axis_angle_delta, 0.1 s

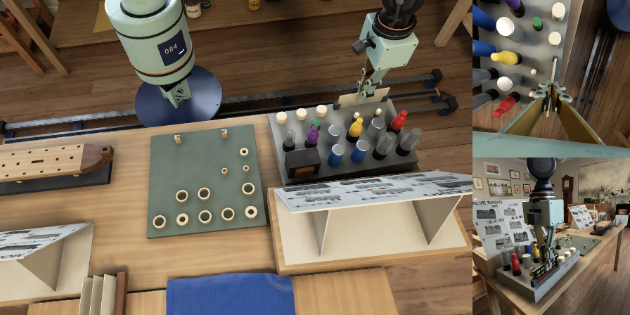R 885 196 111, 1 0 -100, -82 57 0, 3. Base. Camera 1109 -458 880, -39 27 -88, 68 73 -8

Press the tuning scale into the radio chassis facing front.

position: 0.0 0.0 0.0; gripper: 0.0
base: 0.0 0.0 0.0
